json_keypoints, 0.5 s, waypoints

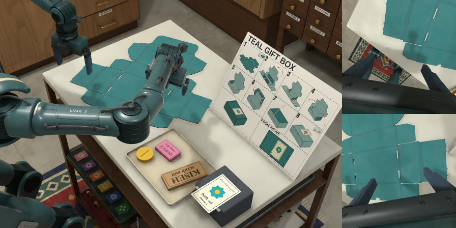R 579 -243 103, 26 33 -91, 46 -87 -18, 110. L 410 33 127, 0 0 -100, 34 -94 0, 110. Base. Camera -211 -1088 1108, 49 52 -70, 72 -70 -1
{"right": {"points": [547.7, -281.7, 211.7, 549.5, -186.0, 114.5, 609.0, -299.2, 91.1]}, "left": {"points": [410.2, 32.8, 246.6, 432.5, -27.9, 126.4, 388.2, 94.3, 126.7]}, "base": [0.0, 0.0, 0.000]}

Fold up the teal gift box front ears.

{"right": {"points": [537.6, -319.5, 241.9, 515.0, -259.0, 121.7, 559.6, -381.1, 122.0]}, "left": {"points": [410.1, 33.1, 247.0, 432.5, -27.6, 126.8, 388.1, 94.6, 127.1]}, "base": [-0.1, -0.1, 0.000]}
